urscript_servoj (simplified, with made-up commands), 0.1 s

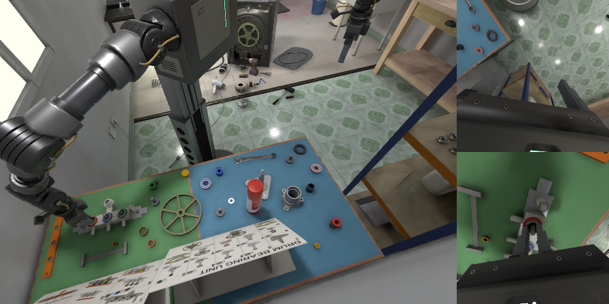R joints -2 86 -125 75 37 8 24, -78 -723 57, 0 0 -100, -97 26 0, 16. L joints 118 31 -121 93 -72 22 149, 563 288 384, 0 0 -100, 0 100 0, 110. Torso joints 940. Base. Camera 589 -645 852, -34 48 -81, 86 50 -6
right: servoj([-0.0359, 1.4927, -2.1776, 1.3051, 0.6463, 0.1321, 0.4145])
right: rq_move(218)
left: servoj([2.0510, 0.5448, -2.1189, 1.6255, -1.2646, 0.3910, 2.5986])
left: rq_move(0)
set_torso([0.940])
set_base([0.000, 0.000, 0.0000])

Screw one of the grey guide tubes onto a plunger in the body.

right: servoj([-0.0340, 1.4978, -2.1774, 1.3115, 0.6439, 0.1307, 0.4100])
right: rq_move(204)
left: servoj([2.0510, 0.5452, -2.1192, 1.6250, -1.2644, 0.3911, 2.5977])
set_base([0.000, 0.000, -0.0001])
